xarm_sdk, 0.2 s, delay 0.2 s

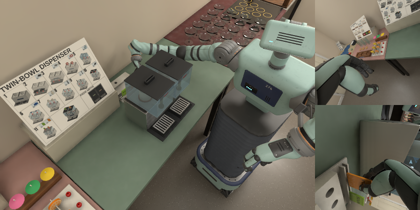R 428 -576 865, 76 11 -64, -15 99 0, 0, tips 13 32 104, 20 44 106, 5 44 105. L 603 198 1273, 1 0 -100, -86 50 -1, 26, tips 13 -20 105, 20 -58 105, 5 -59 105. Base. Camera 949 203 1807, -42 -46 -78, -75 67 1
right.set_servo_cartesian([428.1, -575.9, 864.8, -179.8, 49.9, -171.3])
right.set_gripper_position(0)
right.move_thumb(12.9, 31.5, 104.2)
right.move_index(20.0, 43.9, 105.7)
right.move_middle(4.9, 44.3, 104.6)
left.set_servo_cartesian([603.2, 198.3, 1273.5, -179.7, 0.2, -120.1])
left.set_gripper_position(278)
left.move_thumb(12.6, -19.7, 104.5)
left.move_index(20.2, -58.4, 105.1)
left.move_middle(5.1, -59.0, 104.8)
base.move(0.0, 0.0, 0.0)

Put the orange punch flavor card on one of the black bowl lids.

right.set_servo_cartesian([442.1, -565.9, 930.7, -179.9, 50.0, -171.4])
right.move_thumb(14.7, 42.8, 99.9)
right.move_index(18.0, 35.9, 102.7)
right.move_middle(4.6, 41.0, 102.6)
left.set_servo_cartesian([602.9, 198.5, 1273.6, -179.6, 0.2, -120.1])
left.set_gripper_position(276)
left.move_thumb(12.4, -19.6, 104.5)
left.move_index(20.1, -57.7, 105.1)
left.move_middle(5.1, -59.1, 104.7)
